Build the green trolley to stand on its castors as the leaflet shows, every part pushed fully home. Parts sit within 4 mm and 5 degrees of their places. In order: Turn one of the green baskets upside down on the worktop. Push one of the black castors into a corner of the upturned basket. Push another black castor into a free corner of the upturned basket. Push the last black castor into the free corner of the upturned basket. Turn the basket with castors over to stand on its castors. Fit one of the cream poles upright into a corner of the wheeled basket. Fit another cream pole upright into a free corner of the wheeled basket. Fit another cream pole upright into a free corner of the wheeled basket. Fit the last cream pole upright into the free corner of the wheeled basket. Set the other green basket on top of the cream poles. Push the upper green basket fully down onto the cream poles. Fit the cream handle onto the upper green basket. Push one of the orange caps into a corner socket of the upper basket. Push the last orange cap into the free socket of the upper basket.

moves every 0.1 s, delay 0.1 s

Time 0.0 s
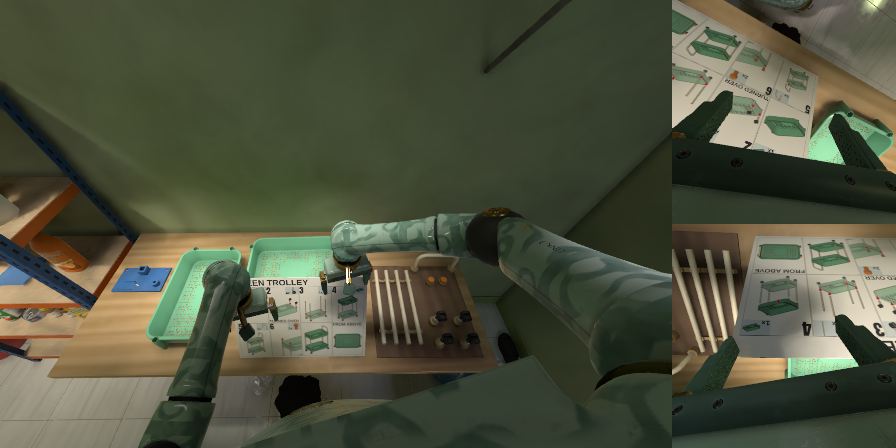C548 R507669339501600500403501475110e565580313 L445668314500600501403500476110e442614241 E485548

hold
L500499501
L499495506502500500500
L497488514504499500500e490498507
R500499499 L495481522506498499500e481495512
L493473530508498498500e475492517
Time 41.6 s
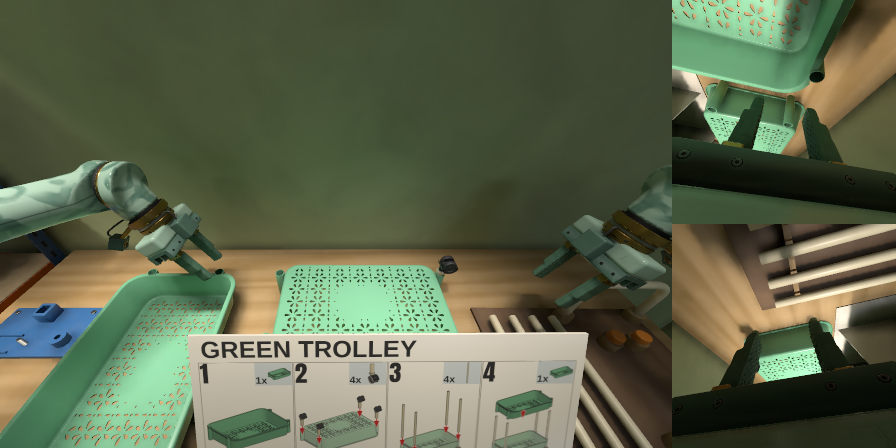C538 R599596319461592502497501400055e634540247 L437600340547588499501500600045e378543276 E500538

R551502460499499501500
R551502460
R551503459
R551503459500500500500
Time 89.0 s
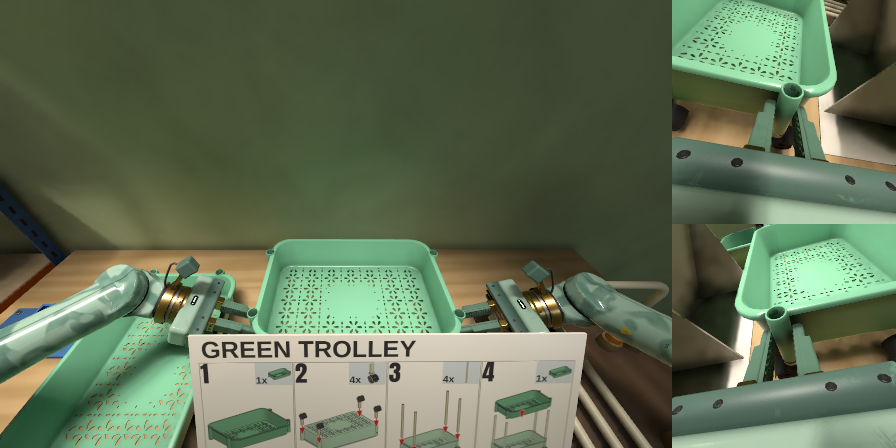C538 R554611313406533500500500600021e628573247 L464611314590544499499501400021e374578255 E500538

hold
hold
R500503499499501499510
R500503499499501499508
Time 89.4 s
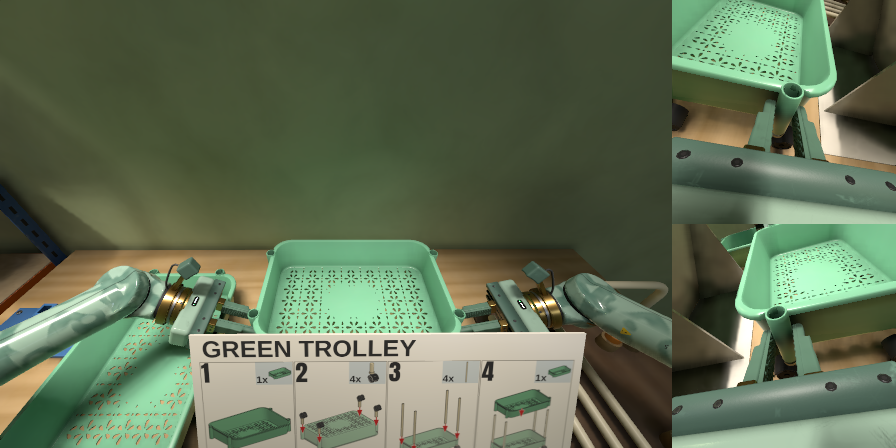C538 R554611313406533500500500600021e628573247 L464611314590544499499500400021e375578255 E500538

R500503499500500499500
hold
hold
hold
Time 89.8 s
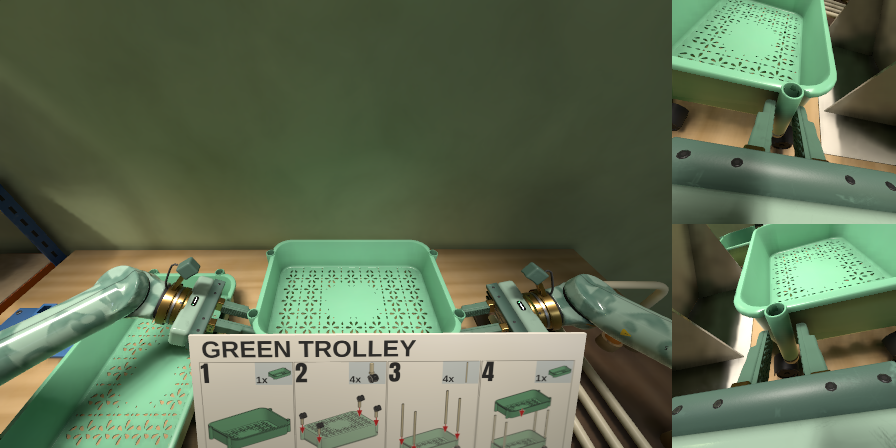C538 R554612313406534500500500600029e628573247 L464611314590544499499500400021e374578255 E500538

hold
hold
hold
R500500500
Re498499500 L500501500e502499499
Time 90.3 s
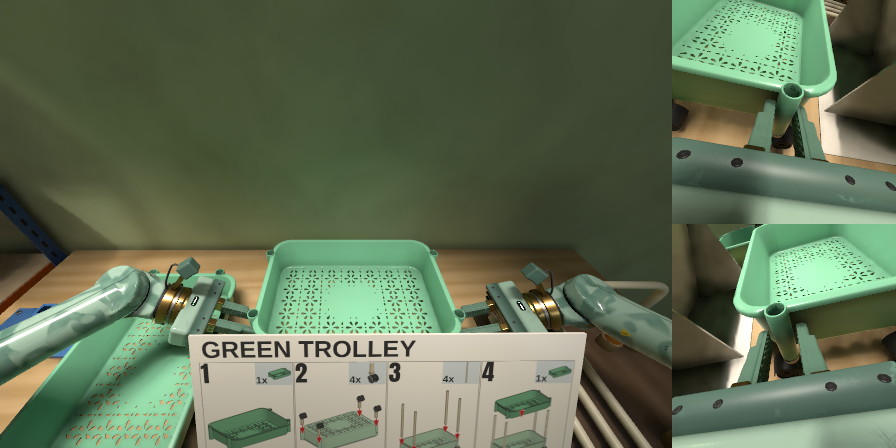C538 R554612313406534500500500600029e628573247 L464611314590544499499500400021e374578255 E500538

Re496497500 Le504497498
Re495496500 Le504495497
R500501499e494495500 Le504493497
R500501500e494493500 Le505492497
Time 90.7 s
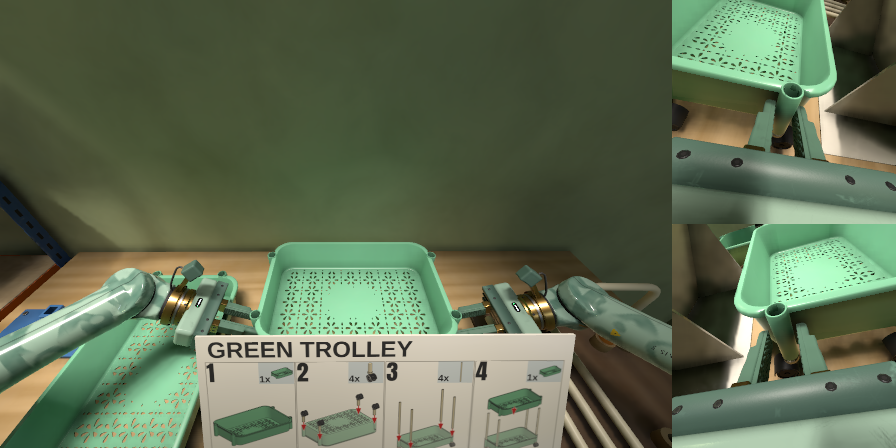C538 R554616315406534500500500600029e627576249 L464615316590544499499500400021e376581256 E500538

Re492492501 Le507491497
Re491492501 Le507490497
Re491491501 L499501499e508489497
Re490491501 Le508489497
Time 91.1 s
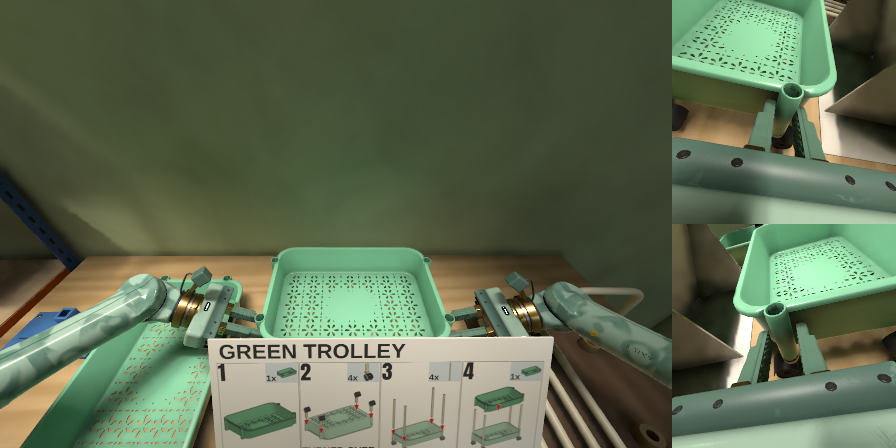C538 R554624318406534500500500600029e624581252 L464623319590544499499500400021e379585258 E500538

Re490490501 Le509488497
Re489490501 Le509488498
Re489490502 L500501499e509488498
Re489490502 Le510488498
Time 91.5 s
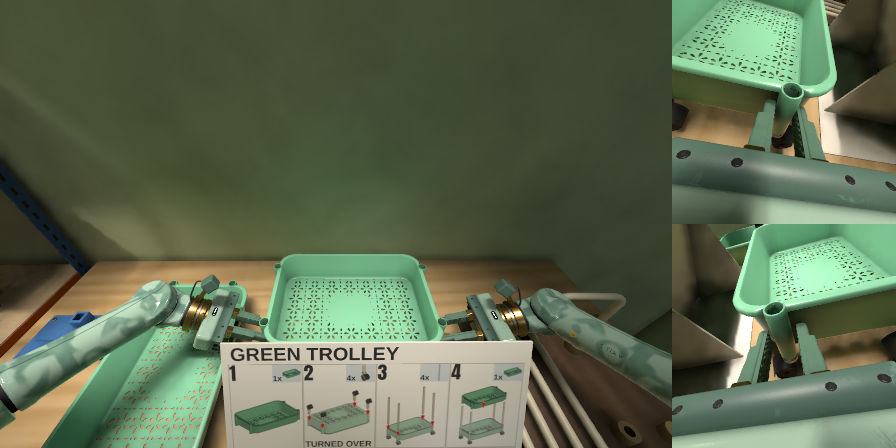C538 R554634322406534500500500600029e618586257 L464633323590544499499500400021e384589261 E500538

Re488489502 Le510488499
Re488489503 Le510488499
Re489491503 Le509490499
R500499500e491492502 L500500500e507492499
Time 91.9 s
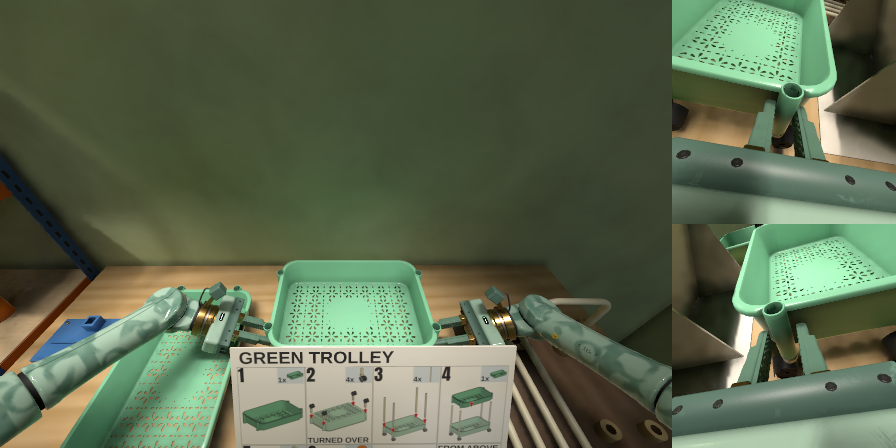C538 R554642324406534500500500600029e613590261 L464642326590544499498500400021e388593263 E500538

Re493494501 Le505493500
hold
R500499500e497497501 Le502496500
hold
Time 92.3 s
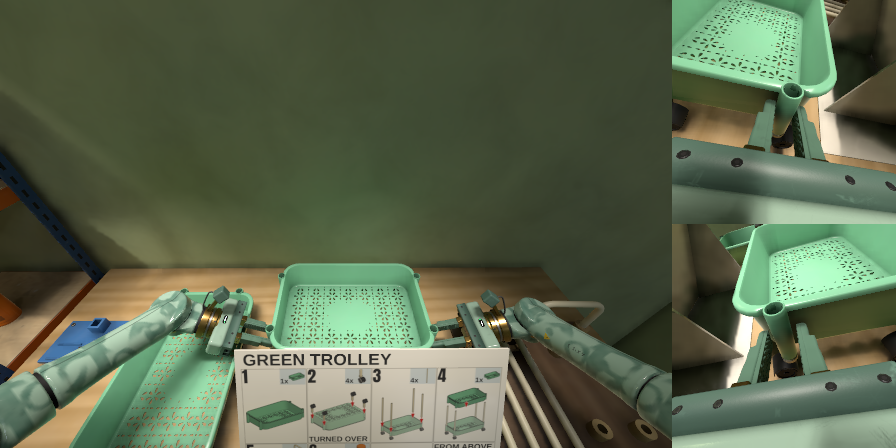C538 R554646325406534500500500600029e611591262 L464645327590544499498500400021e390594264 E500538

hold
hold
hold
R513494500e503499497
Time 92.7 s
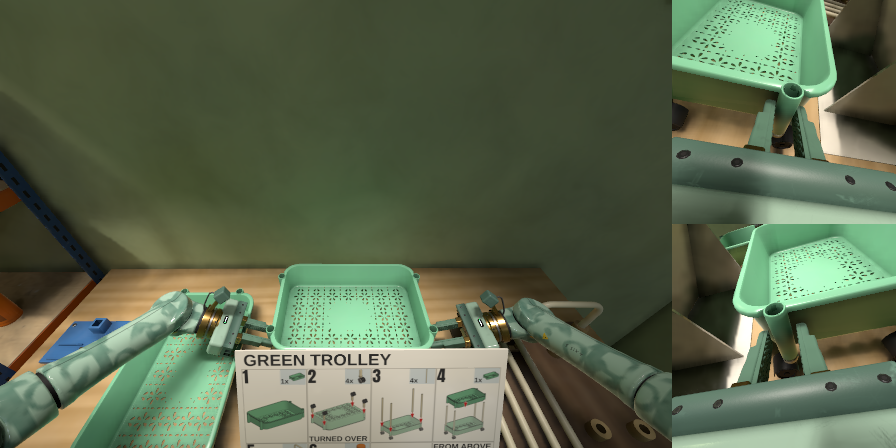C538 R554646325406534500500500600029e610592262 L464645327590544499499500400021e390594264 E500538

R526489500501500500503e505499493
R533484499505499499500e509498489
R532479498510498498500e512496486
R525475497518496496500e512498481
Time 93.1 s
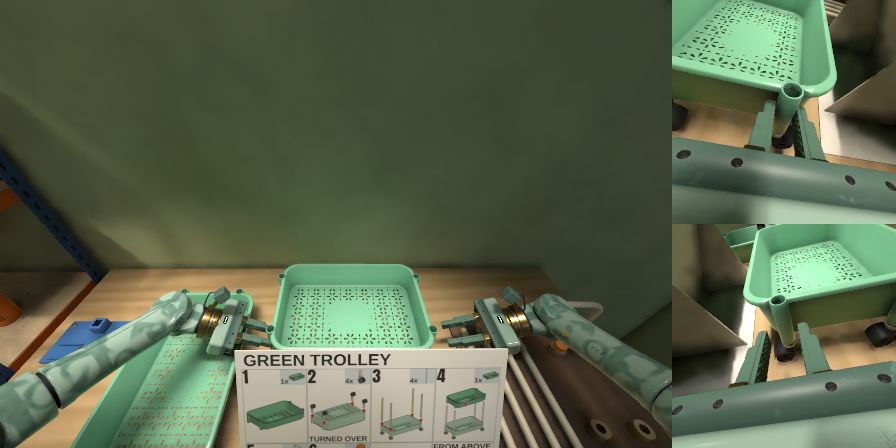C538 R565641325406535501499495600032e613591260 L464645327590544499499500400021e390594264 E500538

R517473497524494495500e513498478
R514472496529493493500e515494477
R514472496532492492500
R513477496533490491500
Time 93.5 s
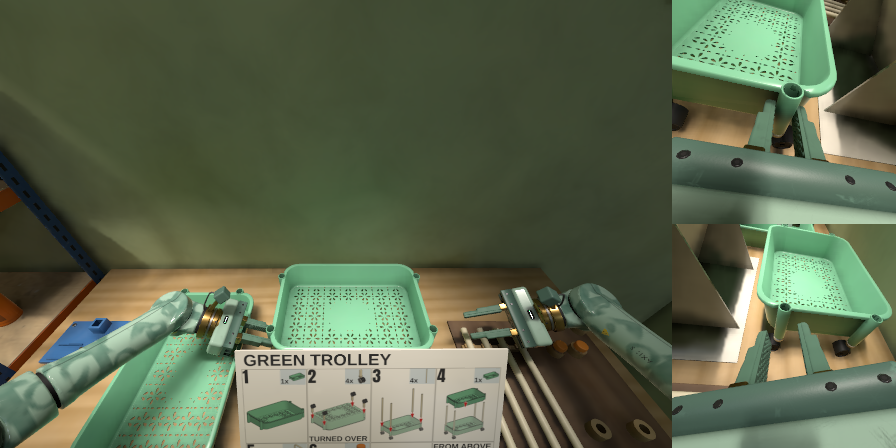C538 R574628323410543509486454587032e620588248 L464645327590544499498500400021e391594264 E500538

R511485495532489490500
R510492495531488488500
R509498495531487487500
R508500495530486486500
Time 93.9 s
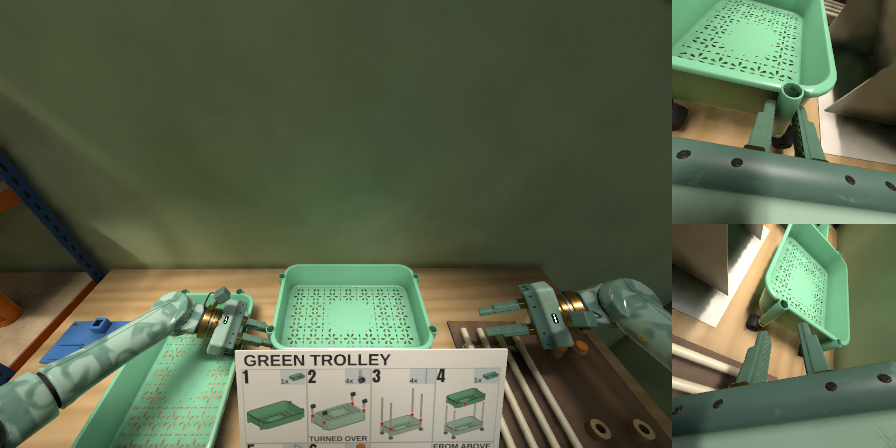C538 R578624321417553516462424553032e624586241 L464645327590544499499500400021e391594264 E500538

R508501495530486486500
R508501495530486486500
R507501495530487486500e496510480
R507500496530487486500e495511479
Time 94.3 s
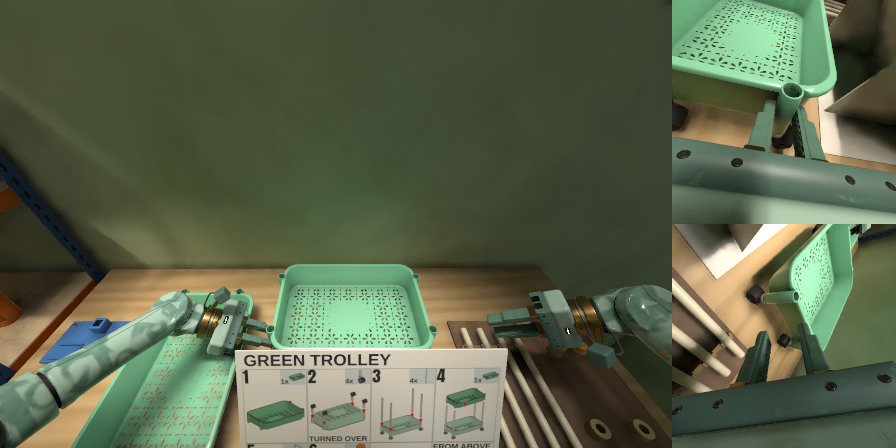C538 R581624320424560524441420512032e624587235 L464645327590544499499500400021e391594264 E500538

R508501496530486486500e495509480
R508501496529485485500
R507502496528484484500
R506504495526483482500
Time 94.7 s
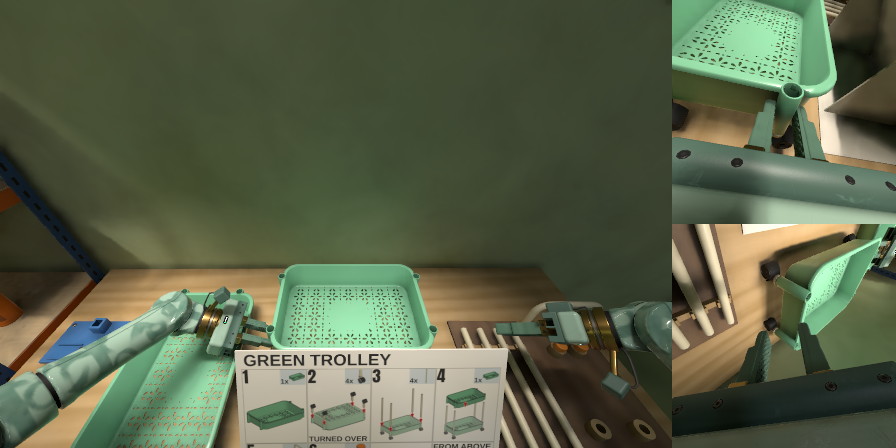C538 R584625318431563536428440466032e622591226 L464645327590544499499500400021e390594264 E500538

R505506495524483480500
R505507495522482478500
R506507495521482477500
R506507496521482477500
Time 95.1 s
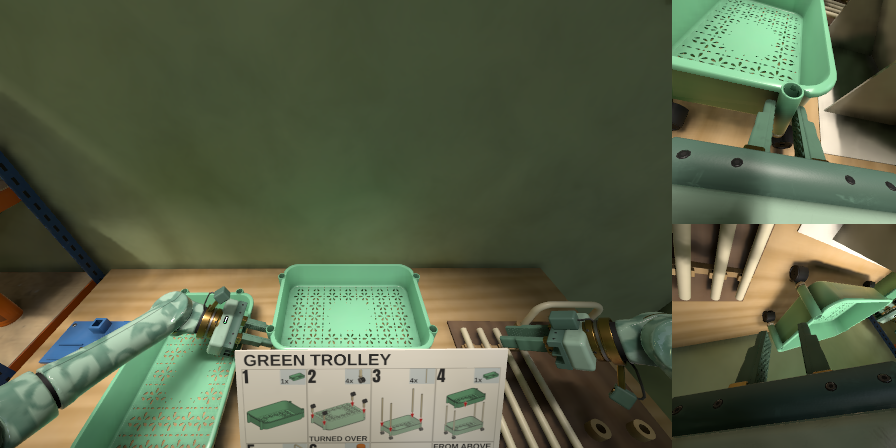C538 R587627316441569542429481432032e618596221 L464645327590544499499500400021e390594264 E500538

R506508496521482477500e485514488
R506507496521482477500e483515488
R505507496521481477500e482513486
R505506496521481477500e481512486
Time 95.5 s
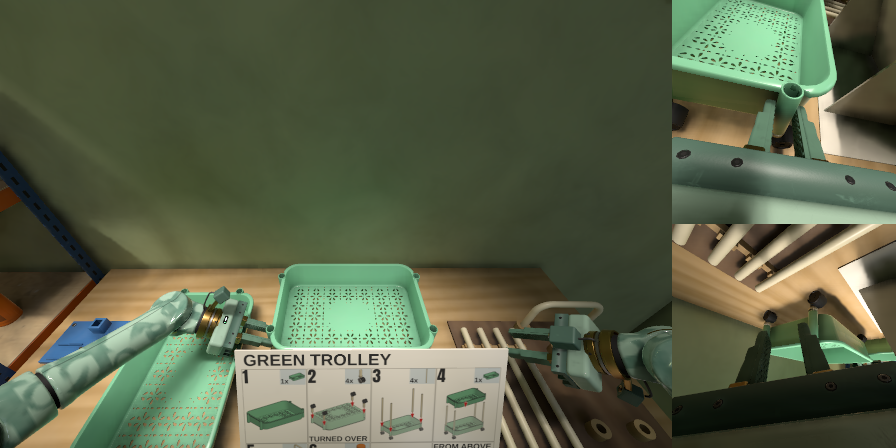C538 R589630314453573550452526416032e612601216 L464645327590544499499500400021e390594264 E500538

R505507496520482477500
R505508497519482476500
R504509497518481475500
R503510498515480474500
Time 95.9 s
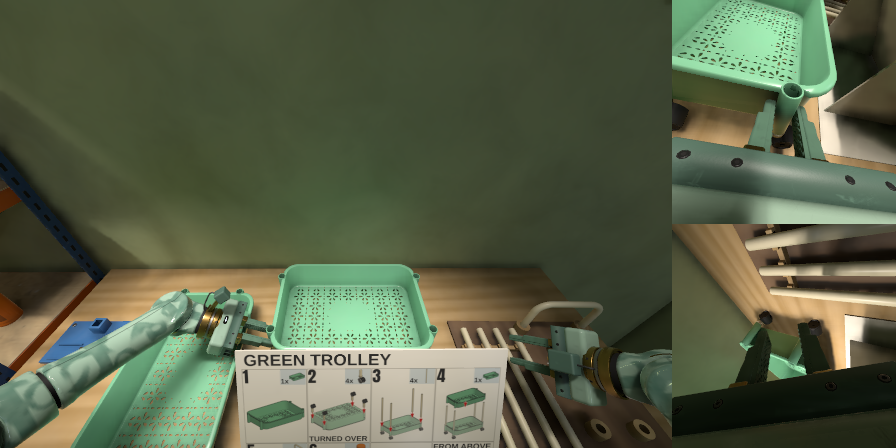C538 R592634312464571560497563423032e602606208 L464645327590544499499500400021e390594264 E500538

R503512498512480473500e488506494
R502514498510480472500
R501514499509480471500
R501514499508481471500
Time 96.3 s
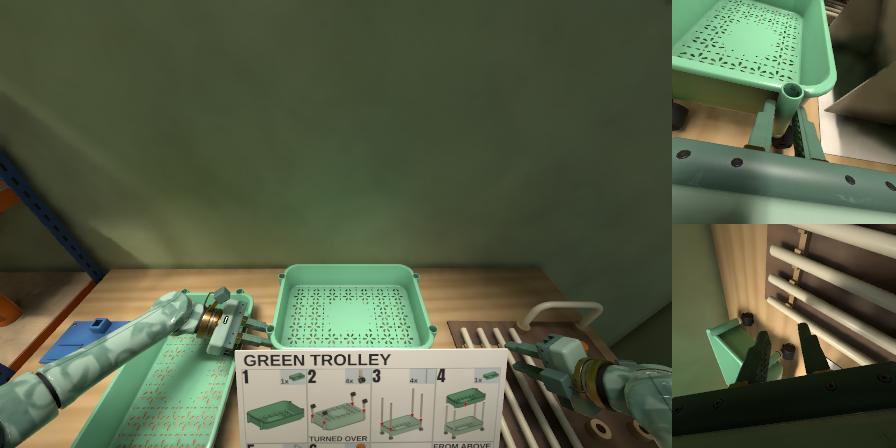C538 R593639312474574562540567437032e599608206 L464645327590544499499500400021e390594264 E500538

R502514499508481471500e491503493
R502514499509481470500
R501514499509481471500
R501513499508481472500
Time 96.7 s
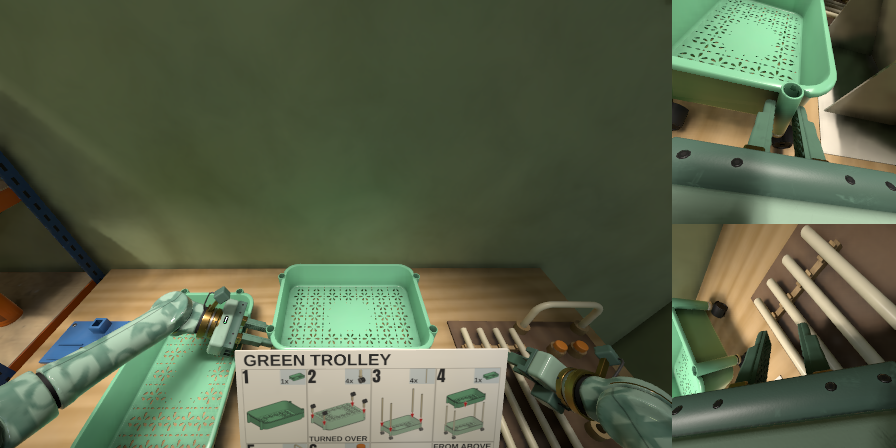C538 R593646312489574566581546462032e596609204 L464645327590544499499500400021e390594264 E500538

R502512500507482473500e498498492
R501510500507485476500e501497493
R500508500506487481500e511492495
R500506500504489485500e517489498
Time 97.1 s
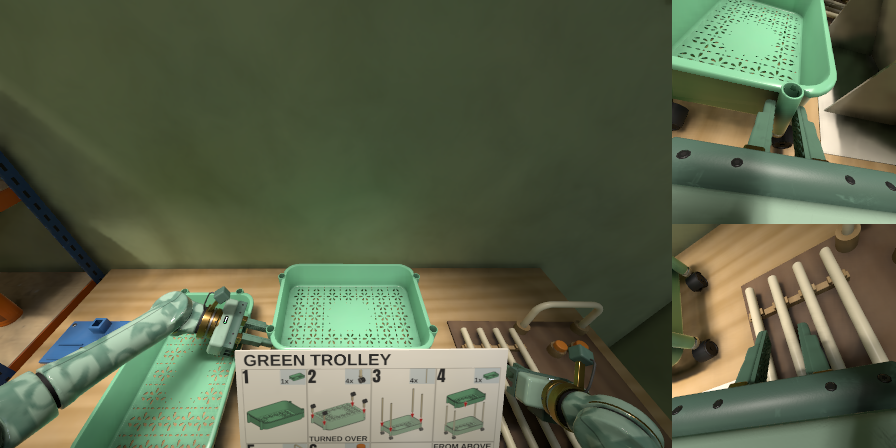C538 R594650312499569572598514488032e596607200 L464645327590544499499500400021e390594264 E500538

R501505500503492488500e515490500
R500503500502496494500e508494500
hold
hold
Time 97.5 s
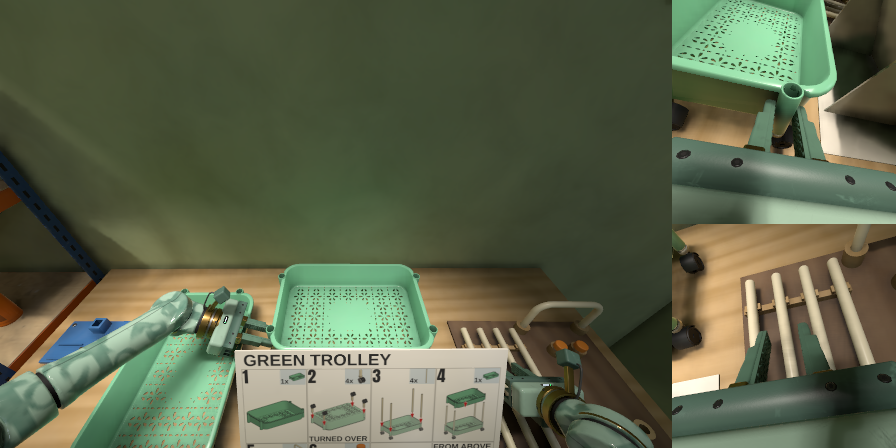C538 R594652312501567574600500499032e601604200 L464645327590544499499500400021e390594264 E500538

R500499499500500500500
Re503498500
R500500500e517490505
Re531480510
Re535475515
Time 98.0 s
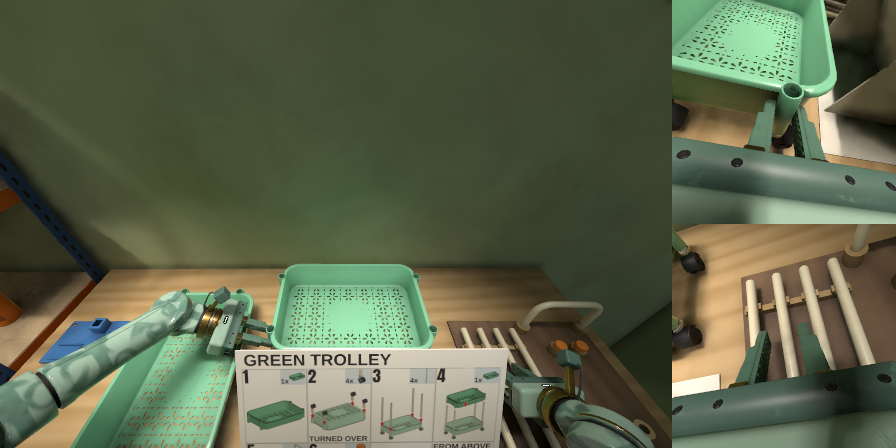C538 R594652312501567574600500499032e604602200 L464645327590544499499500400021e391594264 E500538

Re533474517
Re530474520
Re528474522
Re525474524
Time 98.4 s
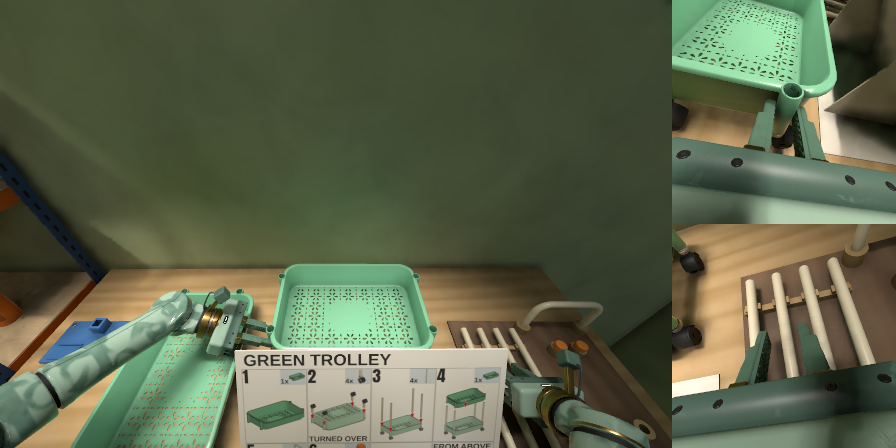C538 R594652312501567575600500498032e618591207 L464645327590544499499500400021e390594264 E500538

R499499500e522475525
Re519475526
R499500500e516477526
R500500500e512480524
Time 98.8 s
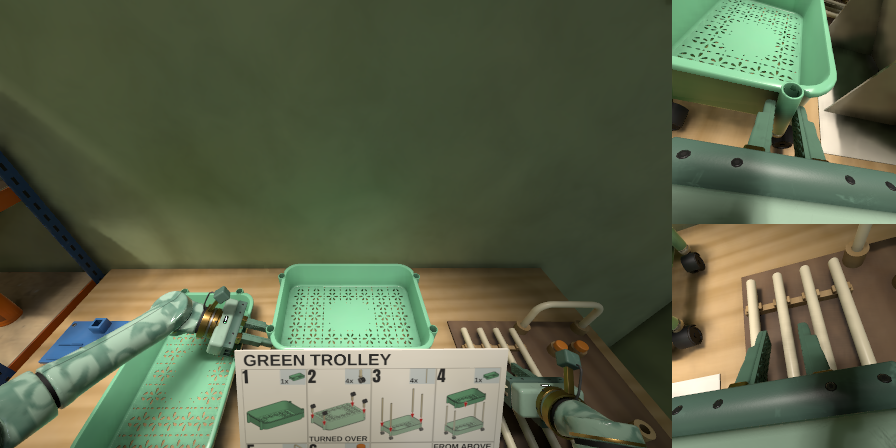C538 R594652311501567575600500498032e628581217 L464645327590544499498500400021e390594264 E500538

Re507488514
hold
hold
hold
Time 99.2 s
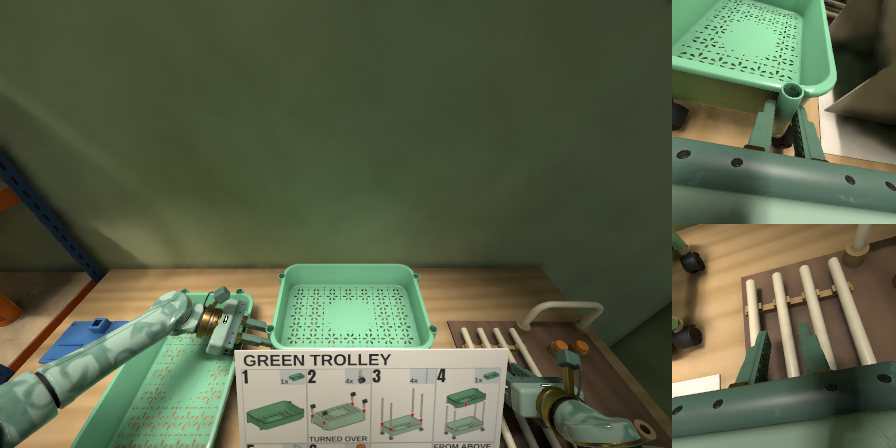C538 R594652311501567575600500498032e631575224 L464645327590544499499500400021e390594264 E500538

hold
R500505507
R501511515
R500514518
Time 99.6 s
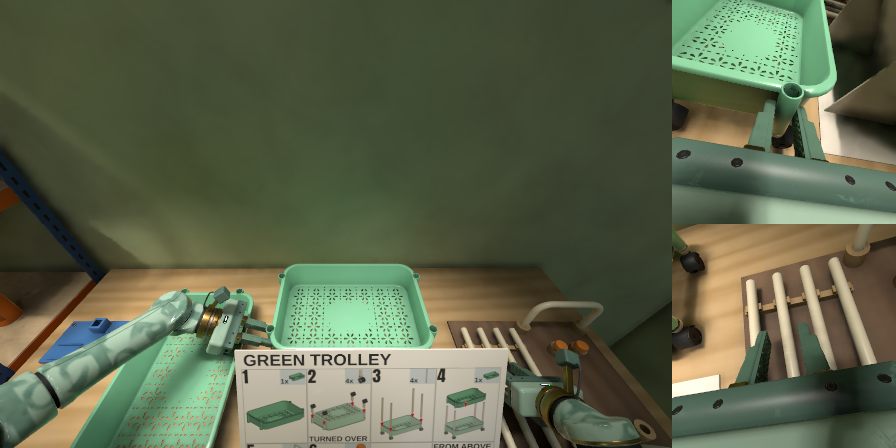C538 R594654314501567575600500498032e629579225 L464645327590544499499500400021e390594264 E500538

R500514516499499500500
R500512513
R500509511
R500505506
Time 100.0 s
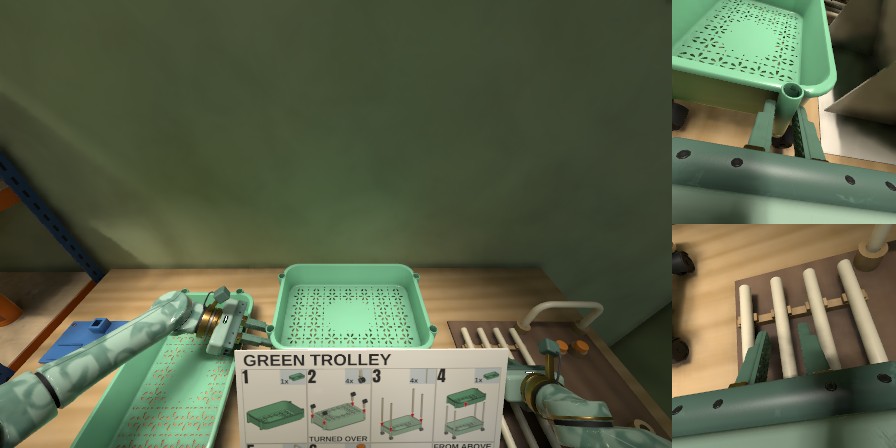C538 R594659320501567574600500499032e627583228 L464645327590544499498500400021e390594264 E500538

hold
hold
R500499500500500500468
hold
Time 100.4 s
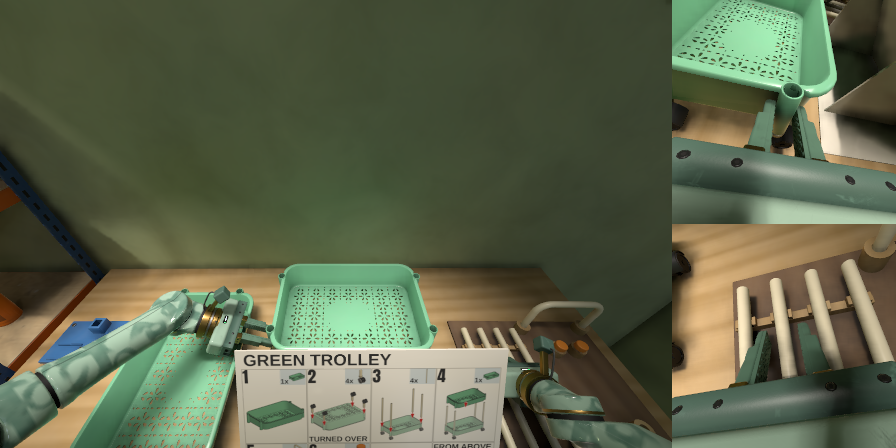C538 R594660321501567574600500499030e626585229 L464645327590544499499500400021e390594264 E500538

hold
R500500499
hold
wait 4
R500501500
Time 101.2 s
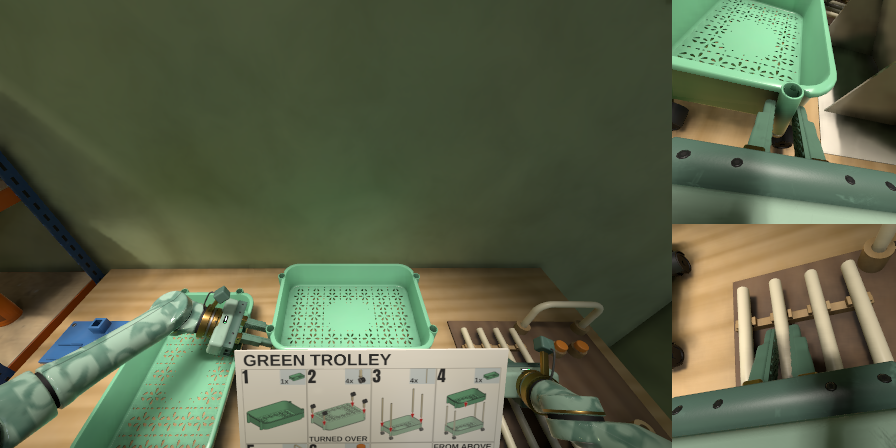C538 R594660321501567574600500499014e626585229 L464645327590544499499500400021e390594264 E500538

hold
hold
hold
R501486502499502504500
